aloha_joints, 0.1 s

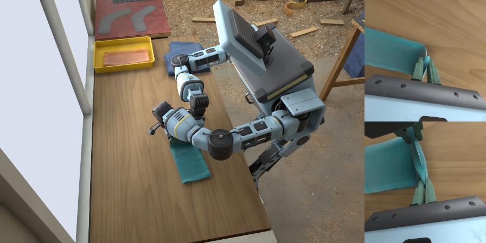R joints 104 14 -84 109 -112 94 -90, 430 19 59, 16 7 -99, 5 -100 -6, 5. L joints 113 9 -90 70 -86 95 65, 531 24 59, -19 4 -98, 5 -100 -6, 11. Torso joints 382. Base. Camera 741 886 1198, -19 -63 -75, -96 29 0
[1.972, 0.149, -1.567, 1.228, -1.510, 1.657, 1.143, 0.10, 1.818, 0.239, -1.462, 1.906, -1.954, 1.636, -1.562, 0.04, 0.382, 0.000, 0.000, 0.000]

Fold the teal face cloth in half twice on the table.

[1.966, 0.220, -1.530, 1.294, -1.488, 1.625, 1.128, 0.05, 1.856, 0.166, -1.478, 1.852, -1.928, 1.705, -1.547, 0.04, 0.382, 0.000, 0.000, 0.000]
